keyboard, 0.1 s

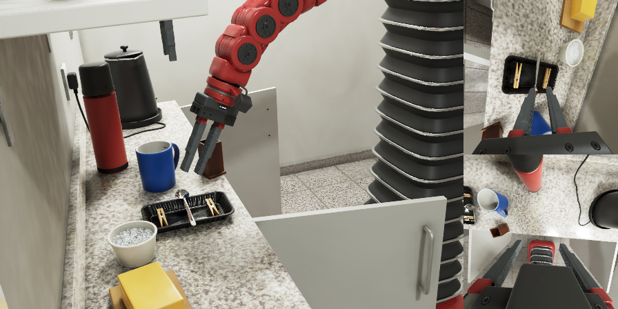R -171 214 1197, 0 100 0, -27 0 96, 80. L -104 370 842, -44 88 -20, -72 -48 -51, 22. Camera 472, -3 38 92, 100 8 0

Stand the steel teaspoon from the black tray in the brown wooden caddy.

L> d4 f7 s5 k2 e2 j1
